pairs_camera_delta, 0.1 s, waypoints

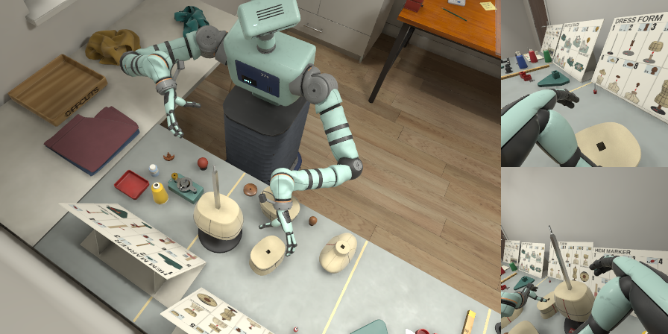R -184 -145 1118, 76 56 33, -36 78 -51, 81, tips 13 -22 96, 18 101 96, 4 102 98. L 77 246 1190, -49 77 40, -69 -63 36, 81, tips 13 24 96, 18 -102 96, 3 -103 97. Base. Camera 1263, 3 -53 -85

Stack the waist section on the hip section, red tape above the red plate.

R: position x=+0 y=+1 z=+0 thumb thumb_x=+0 thumb_y=+0 thumb_z=-1 index index_x=+0 index_y=+1 index_z=-1 middle middle_x=+0 middle_y=+0 middle_z=+0 | L: position x=-5 y=+14 z=+14 thumb thumb_x=+0 thumb_y=-8 thumb_z=+4 index index_x=-1 index_y=+5 index_z=+2 middle middle_x=+0 middle_y=+4 middle_z=+1 | base forward=+0 left=-1 turn_left=+0.0
